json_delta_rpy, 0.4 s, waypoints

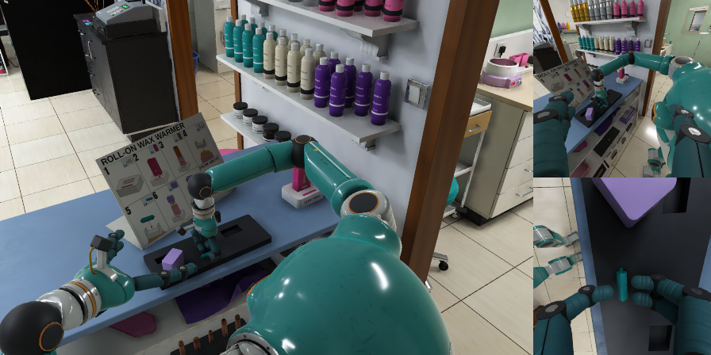R 486 -157 886, -1 0 -100, 94 -35 -1, 21, tips 0 -19 129, 12 19 130, -12 19 130. L 274 175 1242, 21 -94 -28, -98 -20 -6, 126, tips 0 75 145, 12 -74 147, -12 -74 147. Base. Camera -216 506 1752, 50 -68 -54, -81 -59 -1

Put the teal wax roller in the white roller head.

{"right": {"position": {"x": -0.6, "y": 0.8, "z": -8.0}, "grip": 0.18, "thumb": {"thumb_x": 0.0, "thumb_y": -1.0, "thumb_z": 1.0}, "index": {"index_x": 0.0, "index_y": 0.2, "index_z": 1.0}, "middle": {"middle_x": 0.0, "middle_y": 0.2, "middle_z": 1.0}}, "left": {"position": {"x": -0.5, "y": -0.3, "z": 0.1}, "rotation": {"roll": -0.2, "pitch": 0.0, "yaw": -0.3}}, "base": {"forward": -0.3, "left": -0.5, "turn_left": 0.0}}
